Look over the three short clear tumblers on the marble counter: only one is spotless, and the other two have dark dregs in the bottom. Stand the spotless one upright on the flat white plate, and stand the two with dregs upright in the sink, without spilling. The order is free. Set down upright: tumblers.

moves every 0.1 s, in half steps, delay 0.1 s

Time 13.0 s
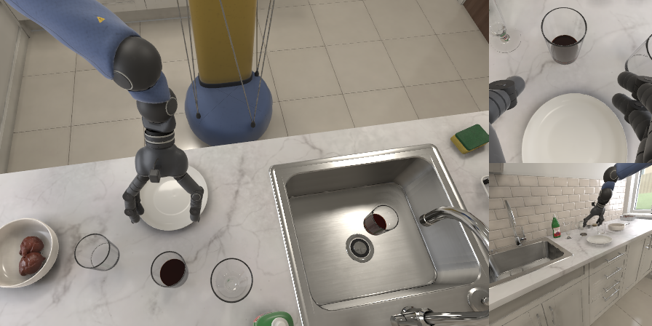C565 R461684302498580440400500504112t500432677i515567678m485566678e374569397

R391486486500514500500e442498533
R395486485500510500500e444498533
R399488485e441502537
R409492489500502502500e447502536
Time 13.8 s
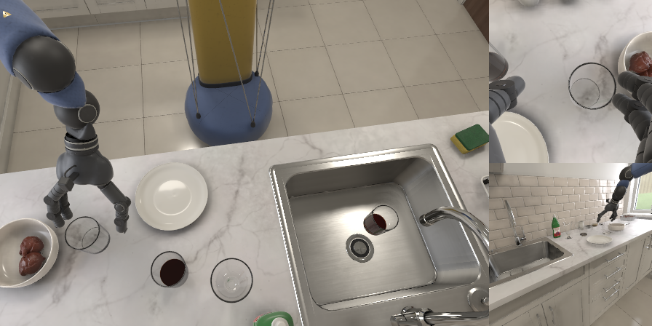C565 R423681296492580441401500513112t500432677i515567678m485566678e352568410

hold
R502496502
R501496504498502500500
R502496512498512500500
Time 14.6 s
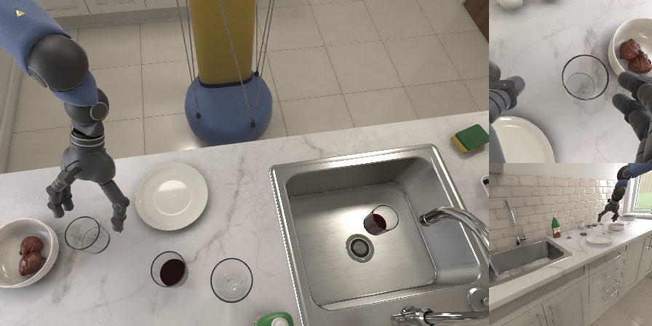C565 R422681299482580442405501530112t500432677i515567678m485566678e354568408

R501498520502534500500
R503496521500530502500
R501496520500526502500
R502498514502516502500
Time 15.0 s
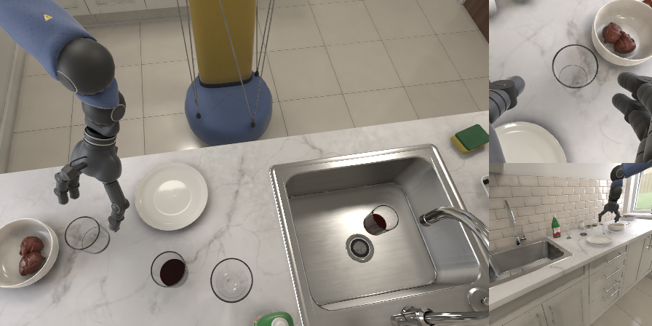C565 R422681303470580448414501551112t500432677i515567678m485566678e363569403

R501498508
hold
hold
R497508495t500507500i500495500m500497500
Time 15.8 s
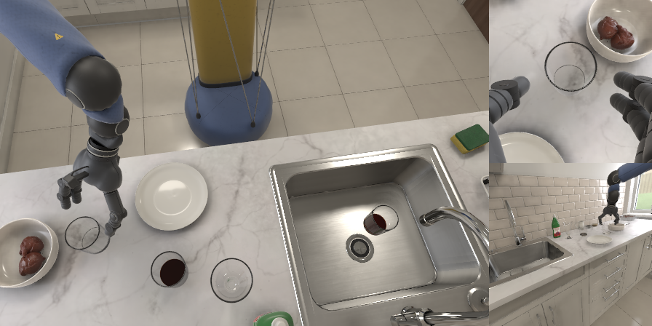C565 R419688300467580450416499555101t500438677i515562678m485563678e367571400

R482542477e505532495
R485530483t500499500i500498500m500499500e503526496
R492518489t500504500i500495500m500496500e504516499
R497506495t500501500i500499500m500499500
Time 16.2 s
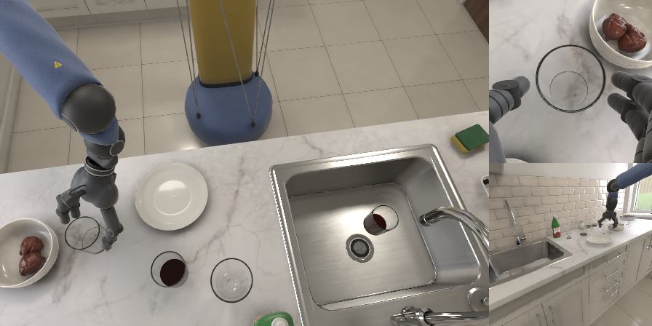C565 R415697294467580451416499555099t500438677i515559678m485560678e368576399

Rt500505500i500497500m500496500
Rt500499500i500502500m500501500
hold
R502498502t500502500i500495500m500496500
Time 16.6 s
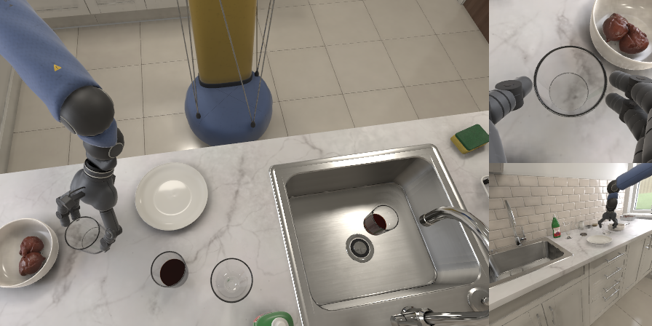C565 R415698294467580450416500555094t500441677i515557678m485558678e369577399

R500502498t500511500i500487500m500488500
R501506496t500512500
R500504498t500510500i500488500m500488500
Rt500511500i500488500m500488500
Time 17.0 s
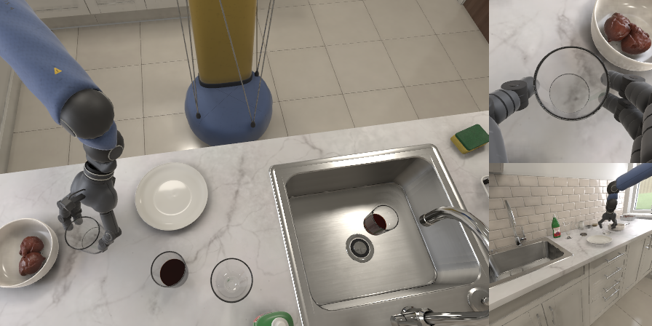C565 R415700293467580450416499555075t500450677i515547678m485548678e369578399

Rt500502500i500499500m500494500
Rt500507499i500495499m500497499
Rt500515497i500490498m500493498
R502494502t500521496i500484498m500488498
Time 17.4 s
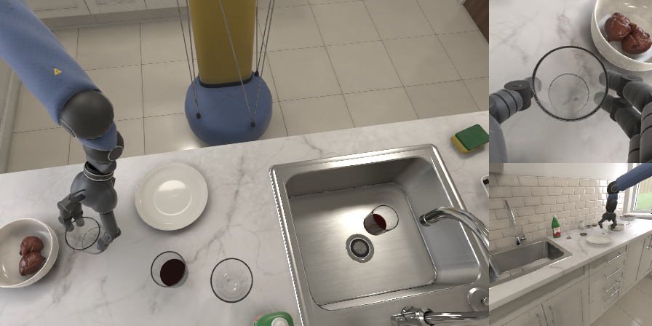C565 R415700293467580450416500555070t500452677i515545678m485543678e369578399

R503480505m500487498
R503460505t500521496i500482497m500485497
R509444508i500481497m500484497
R513436510
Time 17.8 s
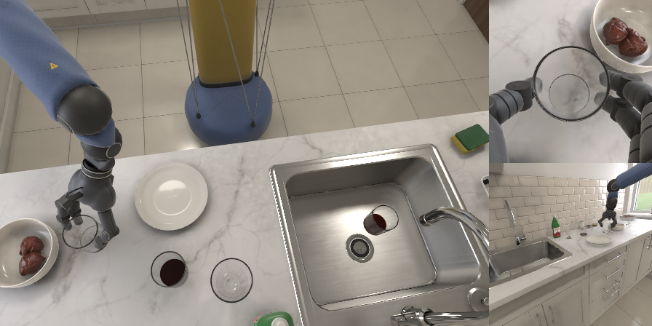C565 R415695293467580450416500555068t500454676i515545678m485543678e368576399

R513448510
R511466508
R509482506
hold
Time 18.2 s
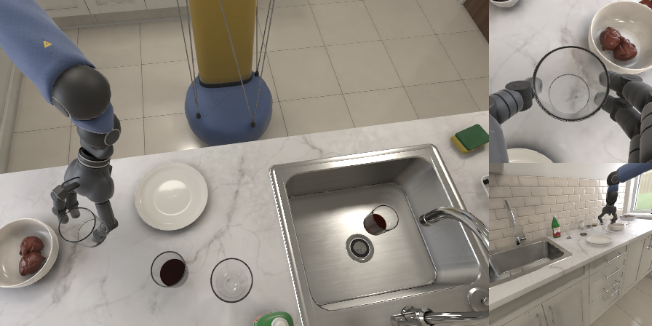C565 R417686295467580450416500555068t500453676i515545678m485543678e367572400

hold
R519486517500494500500
R540474531500488500500
R558464544500478500500
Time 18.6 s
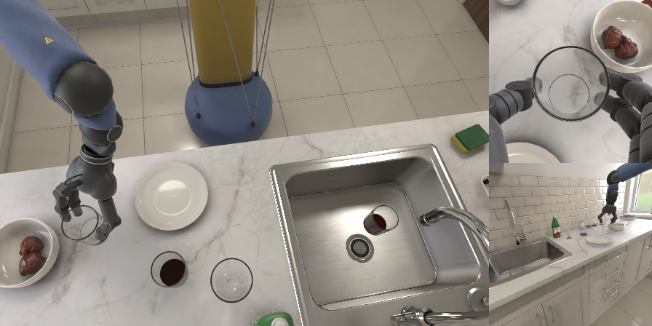C565 R420685297469580449415500552068t500453676i515545678m485543678e367571400

R571462552500468500500e475478518
R572464552500462500500
R569472550500462500500
R567480549500462500500
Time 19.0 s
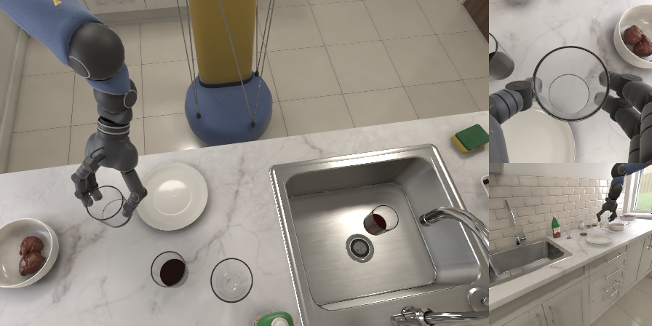C565 R434678307481580443405499530068t500453676i515545678m485543678e362566403

R569490550500462500500
R571504550500462498500
R574518553502462498500e482516509
R567538549500468500500e491520505
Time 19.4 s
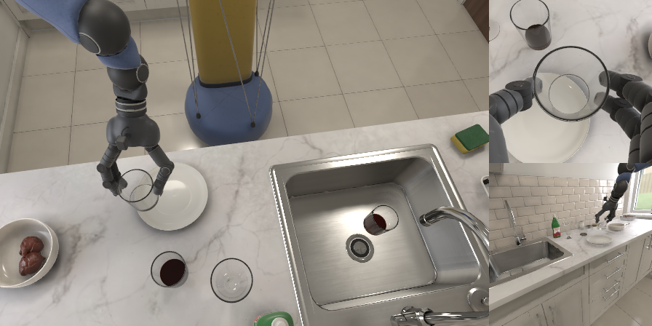C565 R449678317498580440400499503068t500453676i515545678m485543678e357566407

R556552542500476500500
R534552526500486498500
R516540513
R505522507
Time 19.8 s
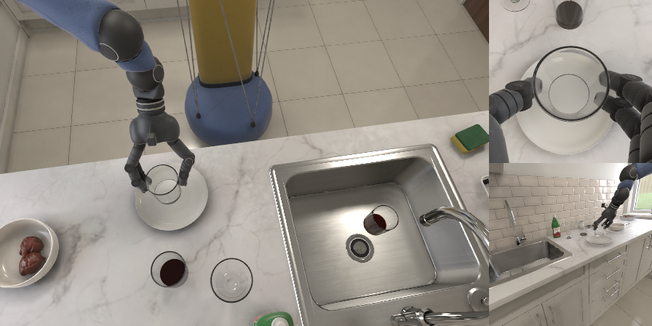C565 R459689324507580441401500488068t500453676i515545678m485543678e358571406

hold
hold
hold
R502510502
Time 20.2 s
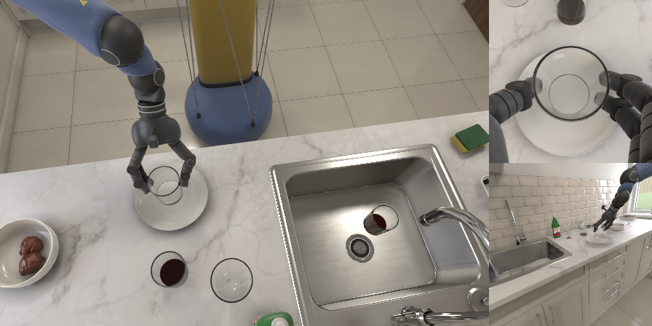C565 R459691324507580441401500488068t500453676i515545678m485543678e358573405

R502526502
R502528502
R502520502
R501516504
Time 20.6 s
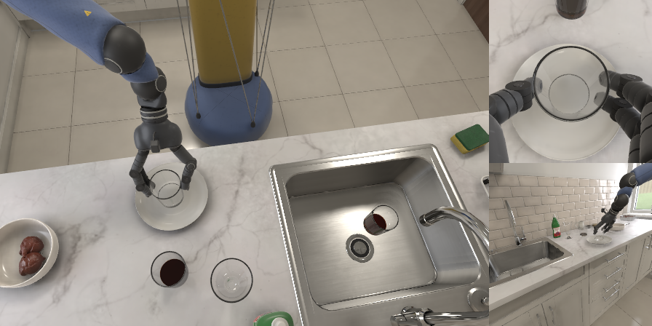C565 R459696324507580441401500488068t500453676i515545678m485543678e359576405

R501512504
hold
hold
R502498502t500511499i500491499m500493499
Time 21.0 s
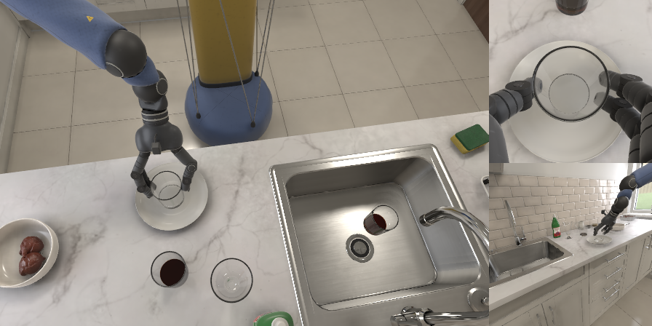C565 R459698324507580441401500488067t500453676i515545678m485543678e359577405

R502494502t500501500i500499500m500499500
Rt500498500i500501500m500501500
R502492502t500498500i500503500m500503500
R501474508t500497500i500504500m500504500
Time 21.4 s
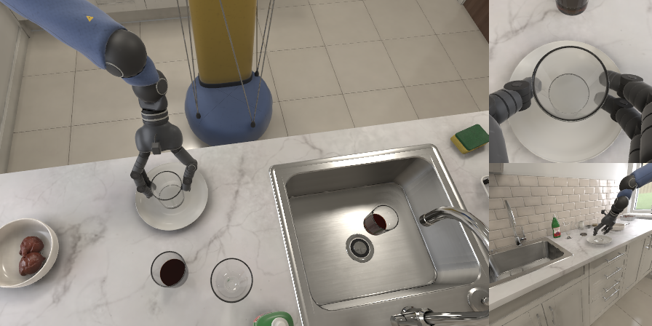C565 R459698324507580441401500488071t500451677i515546678m485544678e359577405

R500450514t500493500i500508500m500510500e491474505
R500424514500498500500t500483500i500515500m500517500e486456512
R501408506502496500500t500481500i500518500m500519500
R502410476502494500500t500487500m500514500
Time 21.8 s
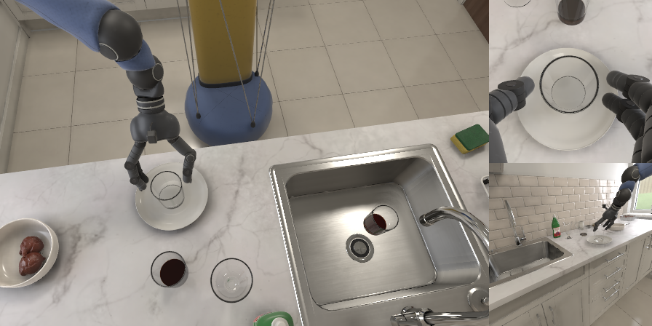C565 R459686326508580441401500487094t500440677i515557678m485556678e357571406

R503424442504492503500t500495500
R506448414504492503500
R510470402504490501500
R509496398502490500500e534506477
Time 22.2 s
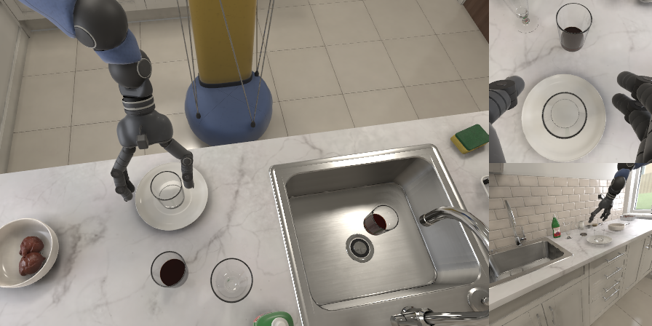C565 R460673312511582443402500481113t500431677i515567678m485566678e358564407

R508514402500492500500e541516472
R508526414500494500500e543526471
R508532428500494500500e541526474
R506526448e534528477
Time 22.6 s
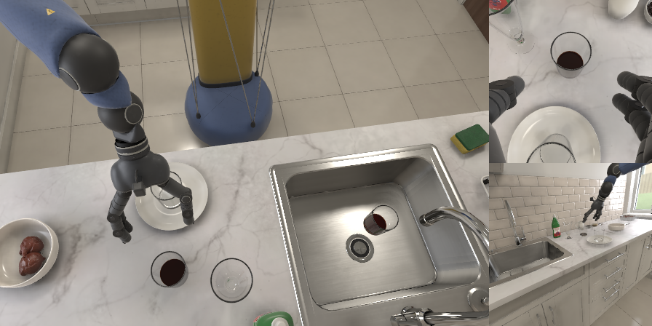C565 R462677291514583446403500475113t500431677i515567678m485567678e366566401

R504518466e523524485
R504508487
R502500498
hold
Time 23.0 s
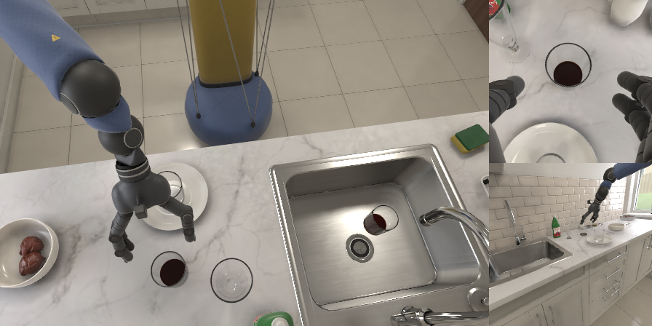C565 R462681284515583446403500474113t500431677i515567678m485567678e371569398

hold
R505512497t500506500i500496500m500496500
R510528489i500495500m500495500
R514544478i500495500m500495500
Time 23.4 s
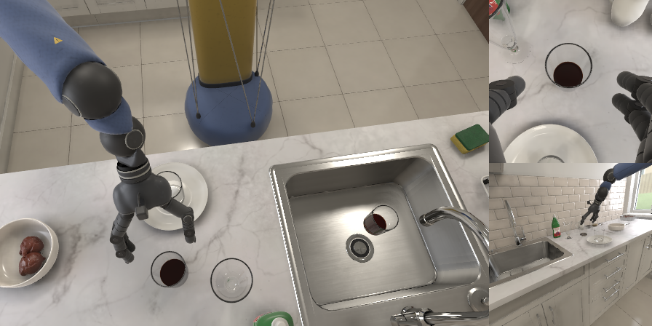C565 R463683284515583446403500474109t500434677i515565678m485565678e372570397

R515552470i500495500m500495500
R513552470
R512544476t500501500
R509530481t500502500
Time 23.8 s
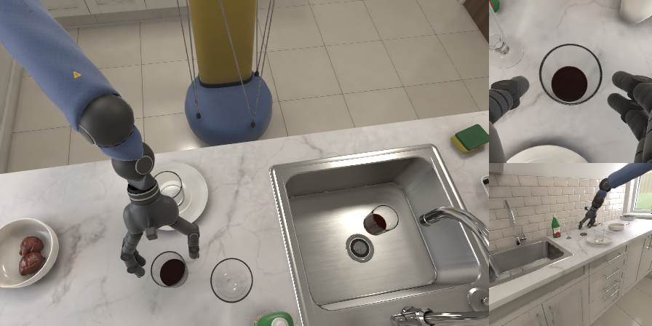C565 R466694277515583446403500474100t500437677i515560678m485560678e379577394

R504520488i500497500m500497500
R505506495t500502500i500499500m500499500
R502500500t500503500i500497500m500497500
Rt500501500i500501500m500501500
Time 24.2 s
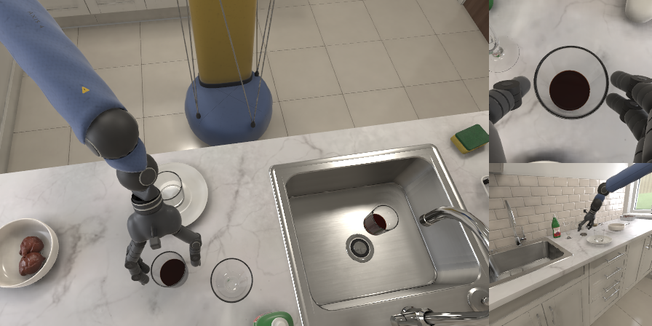C565 R466698274515583446403500474097t500439677i515558678m485558678e383581392

hold
Rt500503500i500496500m500496500
R502500500t500511500i500488500m500488500
R505504497t500511500i500488500
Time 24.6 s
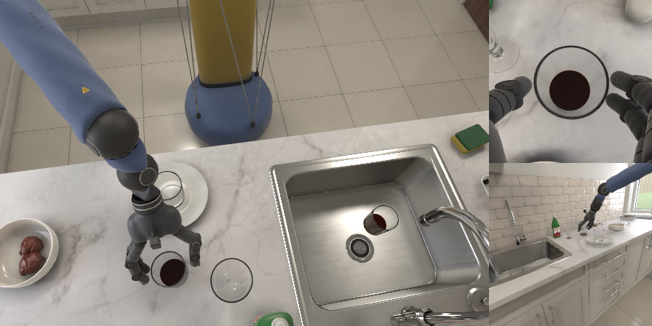C565 R466699274515582445403500474093t500441677i515557678m485556678e383581392

R504504499t500509500i500488500m500488500
Rt500511500i500488500m500488500
Rt500511500i500501500m500489500
Rt500503500i500498500m500498500
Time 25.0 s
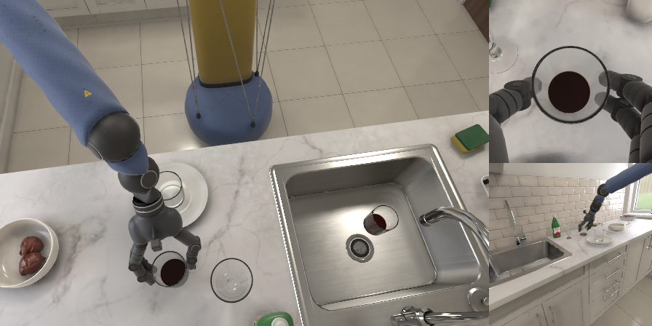C565 R467700273515582445403500474070t500452677i515545678m485544678e384582392

Rt500510498i500492499m500493499
R502494502t500517496i500484497m500486497
R502478502t500520496i500484497m500484497
R504460503t500521496i500483497m500483497
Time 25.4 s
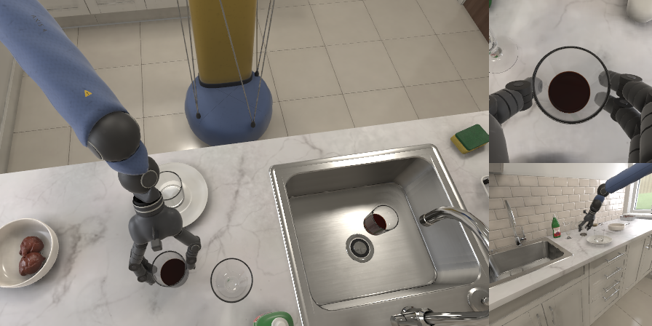C565 R467700274515583446403500474068t500453677i515544678m485544678e384582392

R509442506t500521496m500483497
R513438508
R515444505
R513466506
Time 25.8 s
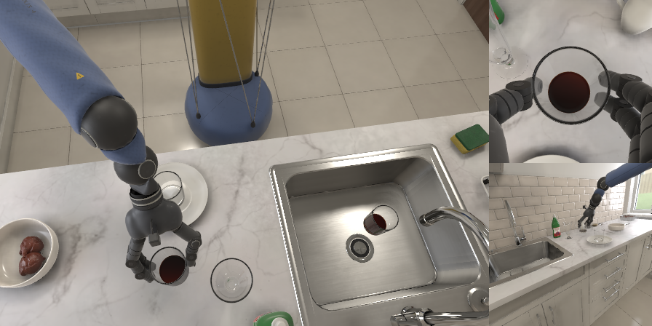C565 R468689274515582445403500474068t500453677i515544678m485544678e382576392

R510480504
hold
hold
hold
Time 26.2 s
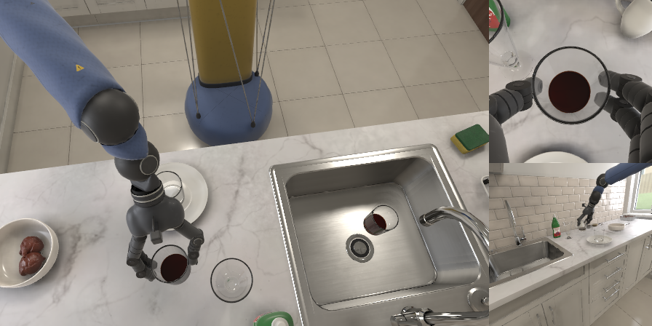C565 R469686274515582445403500474068t500453677i515544678m485544678e383574392

R515494523
R531492544500498500500
R550490563500496500500e504492499
R565488572500494500500
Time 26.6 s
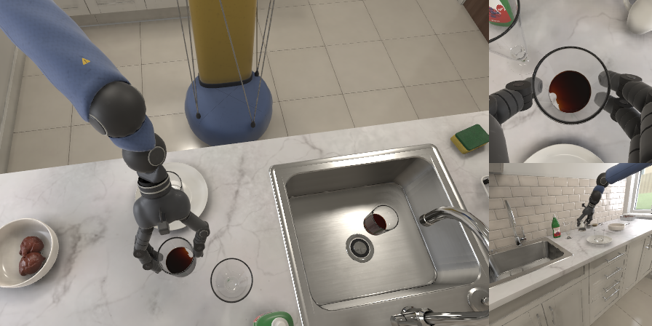C565 R473686280515582446404500473068t500453677i515544678m485544678e382574393

R579490572500492500500
R584490567500492500500
R592492556500492500500
R596490544500490500500
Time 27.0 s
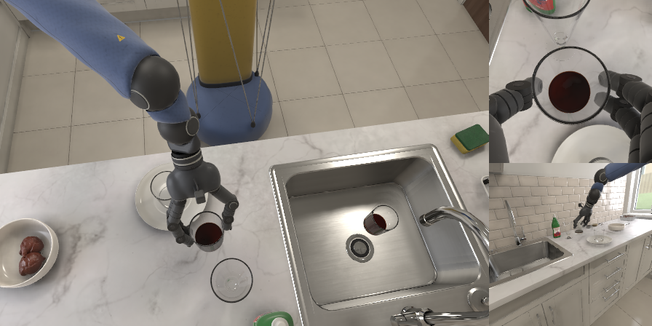C565 R490684295518582446405500468068t500453677i515544678m485544678e385571392

R602492535500490500500
R605492529500490500500
R606494523500490500500e574502480
R607496517500488500500
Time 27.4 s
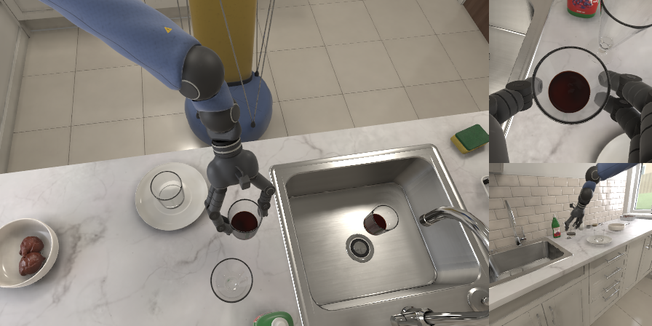C565 R512684301522582448408500461068t500453677i515544678m485544678e398572387

R605498513500488500500
R605502513500490500500
R606506511500490500500
R604514509500490500500
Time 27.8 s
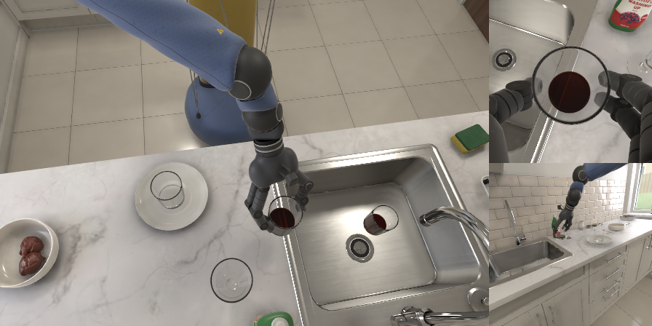C565 R536685304526583450411500454068t500453677i515544678m485544678e415572384

R600524508500492500500
R598534508498492500500
R592548507498492500500
R582560505498492500500
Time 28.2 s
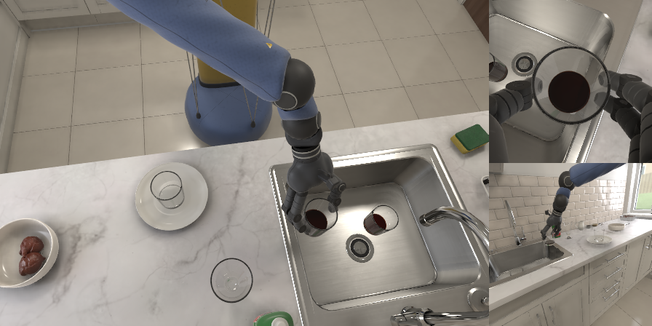C565 R557692305529583452414500448068t500453677i515544678m485544678e434578382

R570574505498494500500
R561580502498496498500
R550588502
R544594503
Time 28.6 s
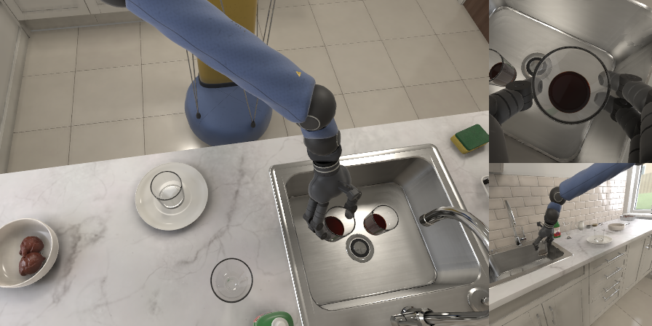C565 R572709305531583453417500445068t500453677i515544678m485544678e451589383

R534596504
R526596502
R514586502
R506574503
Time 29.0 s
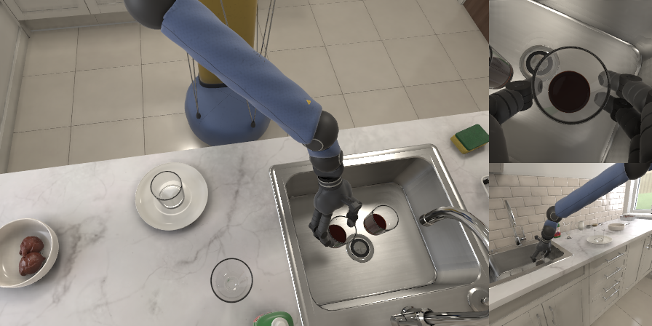C565 R580730305531583453417500445068t500453677i515544678m485544678e463605387

R500550502
R498534502
R500522502
R500516502
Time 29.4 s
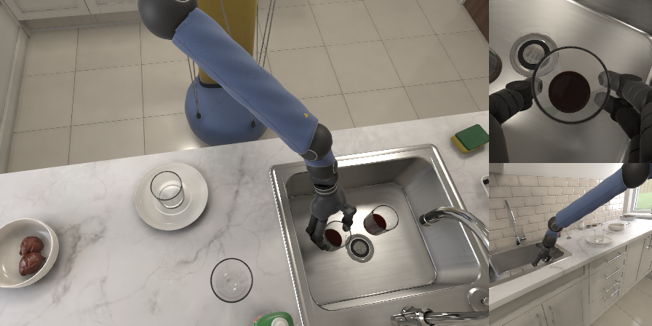C565 R580741305532582453417500445068t500453677i515544678m485544678e467614390

R501508504
hold
hold
hold
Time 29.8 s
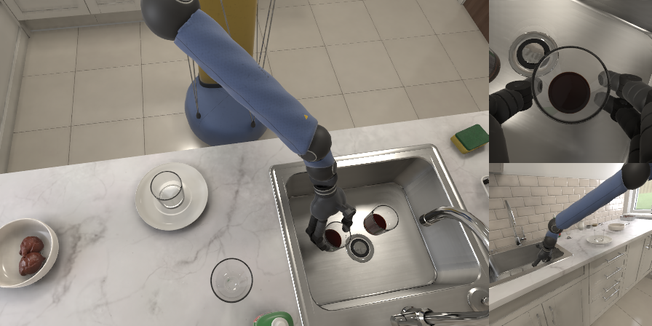C565 R580743305532582453417500445068t500453677i515544678m485544678e468615390

R500500502t500511498i500492499m500491499
R502496502t500501500i500500501m500500501
Rt500499500i500502500m500502500
R501494504t500498500i500503500m500503500
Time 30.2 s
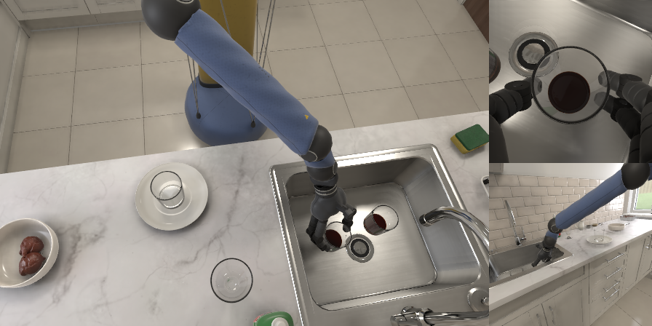C565 R580742305532582453417500445070t500452677i515545678m485544678e469615390

R497478508t500497500i500504500m500504500
R494454511t500492500i500508500m500509500
R491428517t500483500i500516500m500516500
R490410523t500481500i500518500m500518500
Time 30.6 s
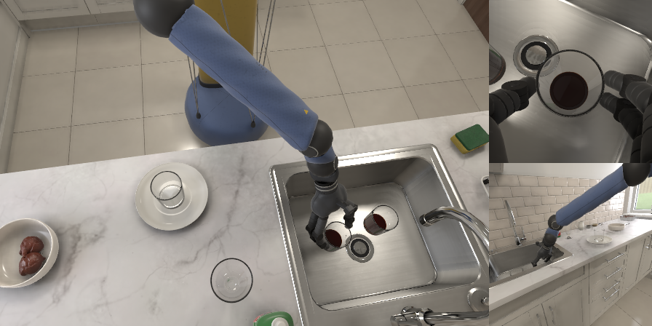C565 R579736306532582452417500445082t500446677i515551678m485551678e466612389

R494402525t500488500
R500400526
R502400527
R500400524
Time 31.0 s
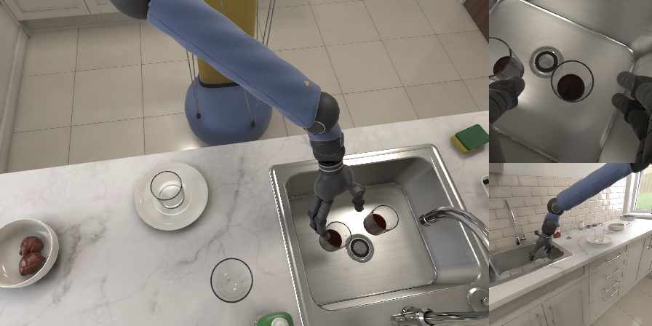C565 R578716312532582452417500445112t500432677i515567678m485566679e457597385

R492398523
R484400522
R479410519
R481422517
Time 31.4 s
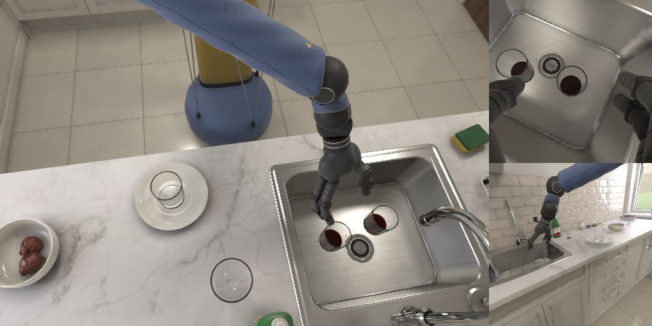C565 R575695316532582452417500445112t500432677i515567678m485566678e450583383

R484442512
R490460509
R497478506
hold
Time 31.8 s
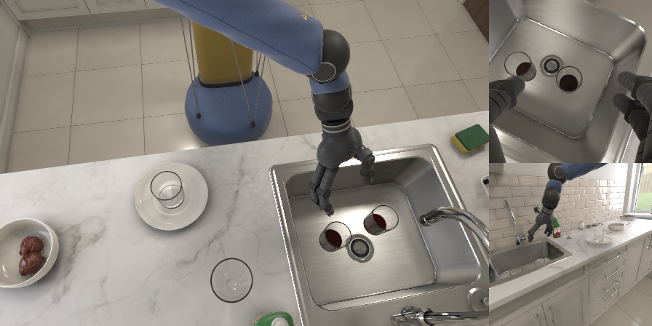C565 R572684318532582452417500445112t500432677i515567678m485566678e445575382

hold
hold
hold
hold
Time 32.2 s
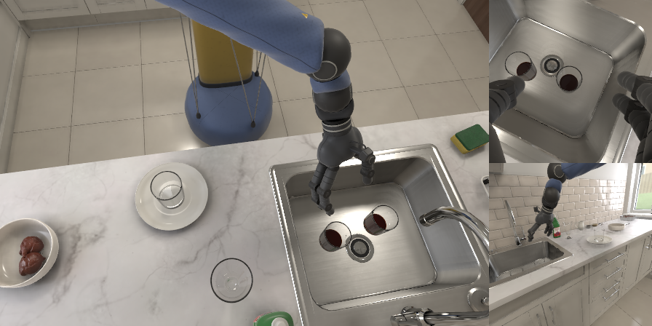C565 R572684318531582453417500445112t500432677i515567678m485566678e444574382

hold
hold
hold
hold
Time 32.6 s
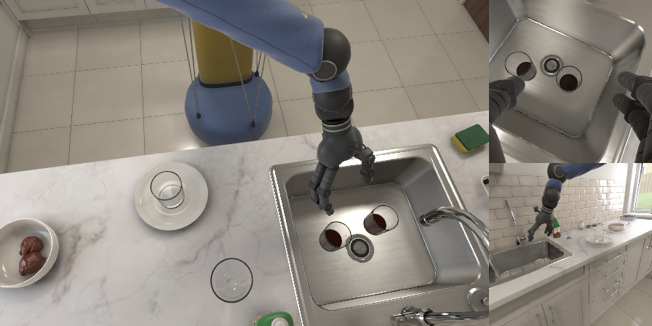C565 R572684318531582453417500445112t500432677i515567678m485566678e444574382

hold
hold
hold
hold
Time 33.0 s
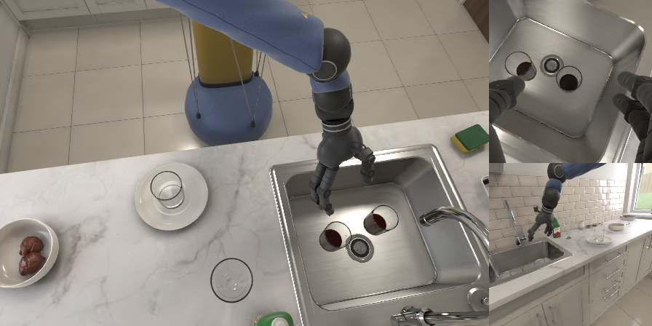C565 R572684318531582453417500445112t500432677i515567678m485566678e444574382

hold
hold
hold
hold
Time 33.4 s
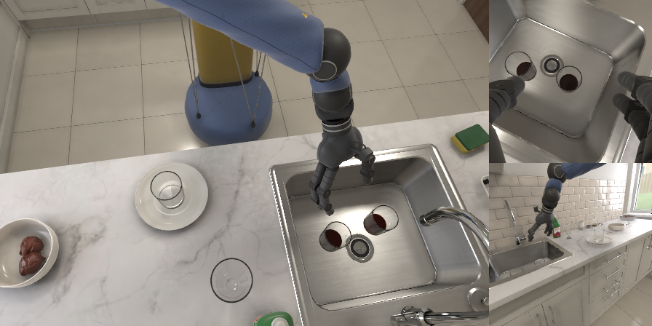C565 R572684318531582453417500445112t500432677i515567678m485566678e444574382

done
